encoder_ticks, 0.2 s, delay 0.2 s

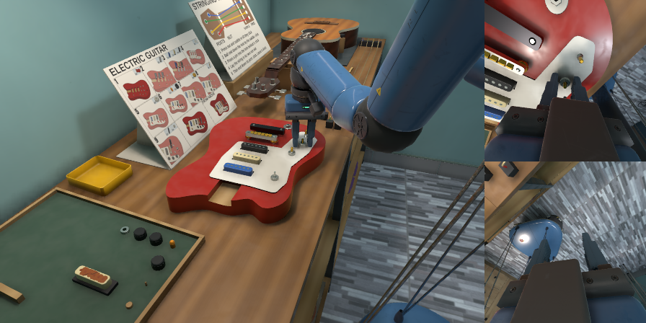R joints 32 -4 116 0 -112 -29, 355 -386 114, 1 0 -100, -5 -100 0, 60. L joints -31 16 82 0 -99 -16, 472 -22 65, 0 0 -100, -73 -68 0, 27. Torso joints 771. Base. Camera 8 630 529, 61 -57 -55, -70 -71 -4
2410,2008,3367,2050,772,1720,60,1691,2235,2984,2047,927,1867,27,771,0,0,2048

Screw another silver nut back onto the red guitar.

2410,2008,3367,2050,772,1720,60,1691,2237,2982,2046,925,2446,27,771,0,0,2048
